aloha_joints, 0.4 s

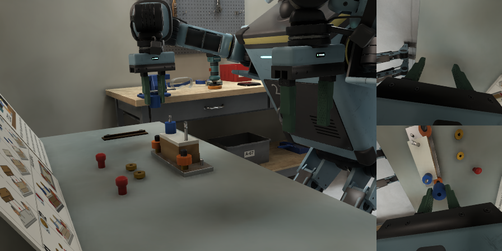R joints 137 21 -95 87 105 -92 -24, 535 -77 167, 0 0 -100, 100 0 0, 29. L joints 134 71 -87 113 -80 103 -47, 444 373 167, 0 0 -100, 100 -1 0, 65. Torso joints 359. Base. Camera 864 785 290, -43 -88 -21, -89 45 -5
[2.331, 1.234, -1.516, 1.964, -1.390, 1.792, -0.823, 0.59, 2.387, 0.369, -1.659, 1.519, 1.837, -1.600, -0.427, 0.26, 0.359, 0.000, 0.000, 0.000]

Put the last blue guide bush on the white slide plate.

[2.329, 1.233, -1.518, 1.964, -1.391, 1.789, -0.823, 0.59, 2.379, 0.161, -1.641, 1.465, 1.851, -1.572, -0.276, 0.00, 0.360, 0.000, 0.000, 0.000]
